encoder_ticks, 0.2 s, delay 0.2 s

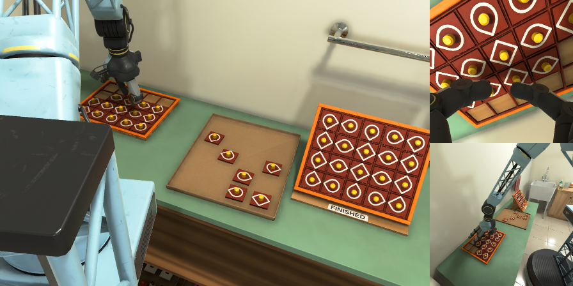R joints -14 48 -6 102 5 23 -37, 765 103 57, 15 -2 -99, 73 68 10, 23, tips 0 -24 158, 30 121 160, 0 22 160, -30 123 158. Torso joints 538. Camera -282 -245 772, 76 4 -64, 9 -100 4
1890,2590,1979,3203,2102,2304,1630,23,0,-24,158,30,121,160,0,22,160,-30,123,158,538

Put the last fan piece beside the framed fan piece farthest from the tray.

2007,2531,2013,3347,2097,2230,1566,22,0,-24,158,30,125,156,0,21,160,-30,124,157,538
